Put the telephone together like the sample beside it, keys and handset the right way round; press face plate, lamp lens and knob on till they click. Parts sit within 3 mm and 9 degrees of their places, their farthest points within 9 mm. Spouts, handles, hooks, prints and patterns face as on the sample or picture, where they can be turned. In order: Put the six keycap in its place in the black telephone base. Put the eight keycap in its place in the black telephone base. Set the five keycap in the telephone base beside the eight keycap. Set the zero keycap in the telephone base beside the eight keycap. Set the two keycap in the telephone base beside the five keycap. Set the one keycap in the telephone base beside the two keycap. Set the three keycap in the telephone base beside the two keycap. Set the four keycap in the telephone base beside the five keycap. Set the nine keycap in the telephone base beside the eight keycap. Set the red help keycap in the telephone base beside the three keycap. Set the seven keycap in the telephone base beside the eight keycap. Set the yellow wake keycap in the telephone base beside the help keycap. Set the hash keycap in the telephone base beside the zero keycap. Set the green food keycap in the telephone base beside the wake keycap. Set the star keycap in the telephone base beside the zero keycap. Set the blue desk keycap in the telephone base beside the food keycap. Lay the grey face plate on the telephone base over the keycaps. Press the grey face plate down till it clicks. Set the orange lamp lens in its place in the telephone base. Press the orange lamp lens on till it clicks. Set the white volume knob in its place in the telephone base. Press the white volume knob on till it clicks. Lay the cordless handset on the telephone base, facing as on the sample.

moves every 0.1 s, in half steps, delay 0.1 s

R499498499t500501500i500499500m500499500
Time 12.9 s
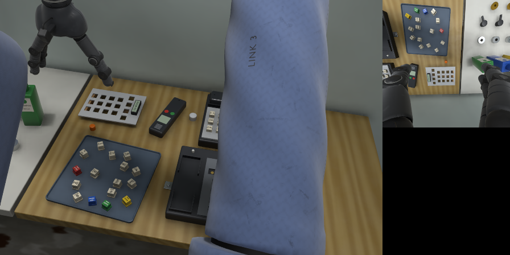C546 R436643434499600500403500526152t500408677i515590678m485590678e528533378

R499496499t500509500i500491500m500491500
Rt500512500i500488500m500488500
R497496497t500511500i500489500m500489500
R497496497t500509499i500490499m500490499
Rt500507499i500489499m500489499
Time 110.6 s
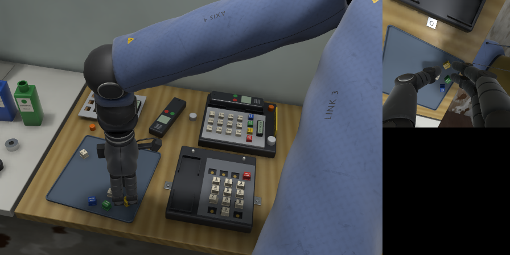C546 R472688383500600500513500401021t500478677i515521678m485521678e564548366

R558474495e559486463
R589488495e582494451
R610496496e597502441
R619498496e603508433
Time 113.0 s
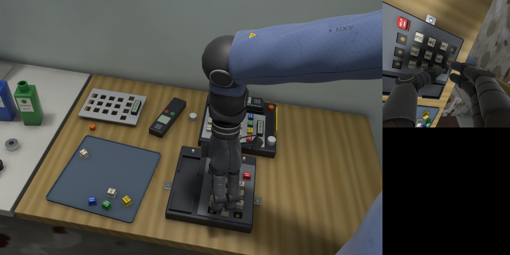C546 R527686377503597476512476404017t500479677i515519678m485519678e601548340

R497502500
R496502499
R496502499
hold
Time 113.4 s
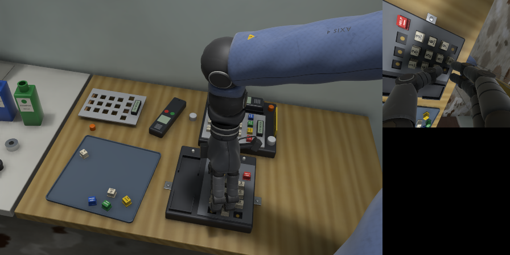C546 R526686377503597476512476404016t500480676i515519678m485519678e600549341

R497498500t500499501
R499492499
R499486499501500499500t500495501i500503500m500504500
R494486506513500501500
R490488513525500503500t500497500m500503500
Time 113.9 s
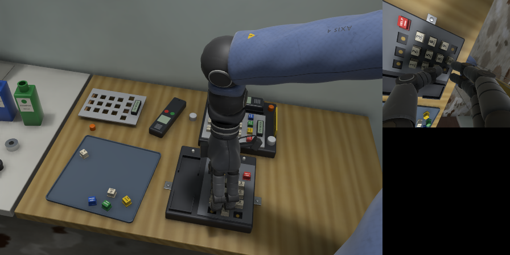C546 R527685377503597476512476404018t500479677i515519678m485519678e600548340

R490492516533500504500
R490494516531500505500
R493496510520500503500
hold
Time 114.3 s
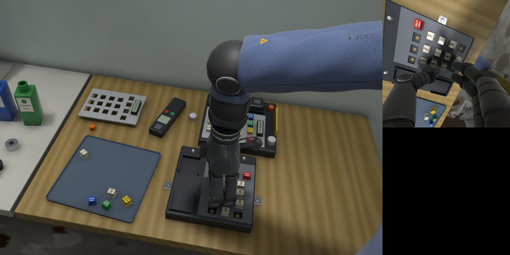C546 R525684381500600497513497401023t500476677i515522678m485522678e607548334

R496498501
hold
Rt500503500i500497500m500497500
Rt500504499i500498500m500498500
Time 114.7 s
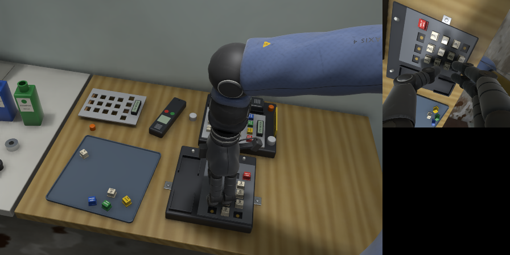C546 R525684382500600500513500401023t500476677i515522678m485522678e607548333

R499496499t500503500i500498500m500497500
Rt500503499i500498499
Rt500499500i500501500m500501500
R493496499t500500501i500499500m500500501
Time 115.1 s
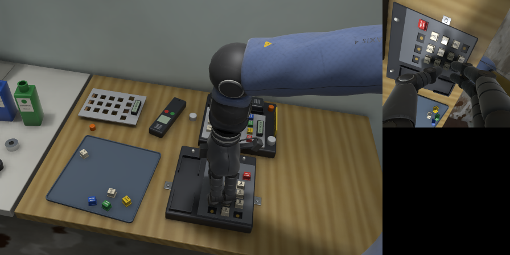C546 R525684382500600500513500401017t500480676i515519678m485519678e608548333

R487496499t500499500e493496504
R467498499m500499500e480494517
R445498499e466496534
R418498501e448498553
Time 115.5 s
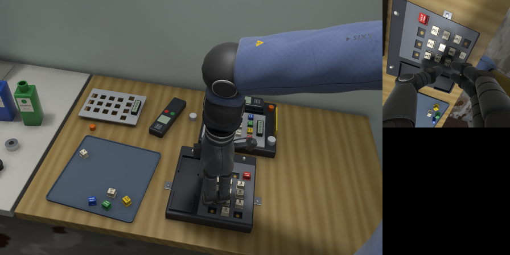C546 R520684382500600500513500401017t500479676i515519678m485519678e605547335

R398496501e433496563
R387498501e423498567
R385498502e418500566
R387500501e416502563
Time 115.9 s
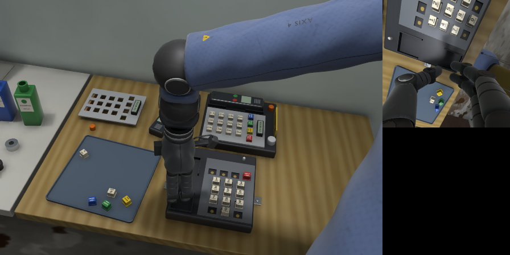C546 R498684383501600500513500401017t500479676i515519678m485519678e589545348

R390504501e417506559
R404518501e424518554
R421528501e435528549
R449526500e465526533
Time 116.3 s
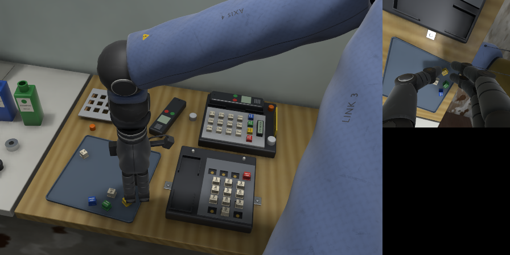C546 R476687383501600500513500401017t500479676i515519678m485519678e569546362

R475518497e486518517
hold
R497500500
R497498500
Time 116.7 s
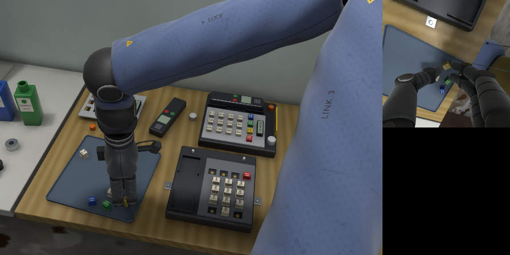C546 R471690383500600500513500401017t500479676i515519678m485519678e563549367

hold
R497500500
R497510503
R499520507500502500500
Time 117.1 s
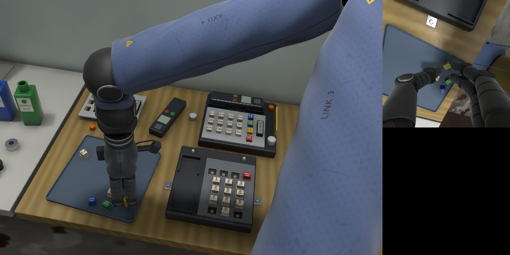C546 R471691384500600500513500401017t500479676i515519678m485519678e563549367

R499526504
R499526501
R497520497
R497512497t500503500i500497500m500496500
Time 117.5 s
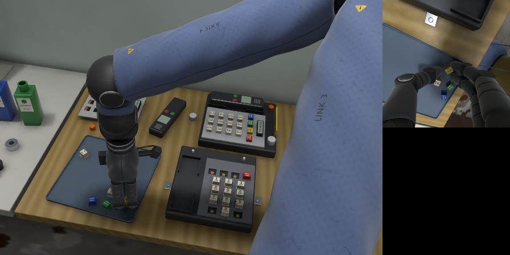C546 R471696385500600500512500401017t500479676i515519678m485519678e562554369

Rt500504500i500496500m500495500
Ri500496500
Rt500504500i500496500m500495500
Rt500499500i500496500m500495500
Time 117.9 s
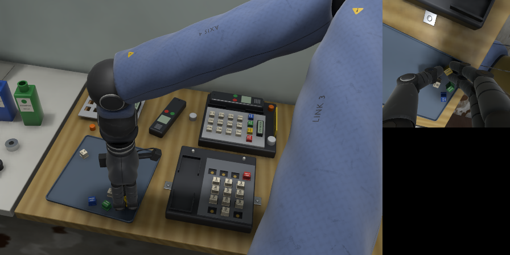C546 R471698384500600500512500401010t500482676i515516678m485515678e562555370

Ri500501500m500498500
Rt500503499i500499499m500499499
hold
Ri500498499
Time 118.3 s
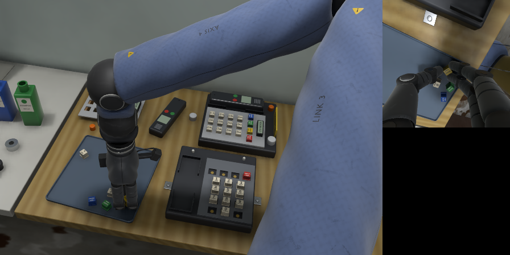C546 R471698384500600500512500401009t500482676i515515678m485513678e562555370

R499490499m500498499
R500478500500502500500
R507456501501510501500e520472477
R518440504503522500500
